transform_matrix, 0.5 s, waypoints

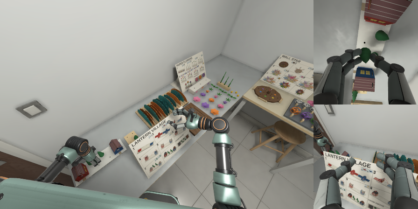R 508 -29 342, 35 85 -39, 92 -38 0, 50, tips 0 -34 146, 12 33 146, -12 33 147. L 299 415 105, 0 2 -100, 57 82 2, 17, tips 0 18 145, 12 -17 146, -12 -16 147. Base. Camera 129 11 895, 64 8 -77, 13 -99 0
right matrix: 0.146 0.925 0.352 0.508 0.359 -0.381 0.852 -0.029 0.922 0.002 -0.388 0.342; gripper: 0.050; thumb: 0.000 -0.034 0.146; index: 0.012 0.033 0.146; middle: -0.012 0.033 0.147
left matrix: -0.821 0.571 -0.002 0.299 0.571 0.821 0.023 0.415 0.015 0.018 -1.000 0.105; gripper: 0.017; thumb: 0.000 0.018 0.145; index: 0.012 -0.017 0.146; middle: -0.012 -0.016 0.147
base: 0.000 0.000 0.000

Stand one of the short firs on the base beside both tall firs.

right matrix: 0.146 0.925 0.352 0.507 0.358 -0.381 0.852 -0.029 0.922 0.002 -0.387 0.342
left matrix: -0.821 0.571 -0.002 0.286 0.569 0.820 0.061 0.420 0.036 0.049 -0.998 0.068; gripper: 0.003; thumb: 0.000 0.009 0.142; index: 0.012 -0.012 0.145; middle: -0.012 -0.009 0.144
base: 0.000 0.000 -0.001
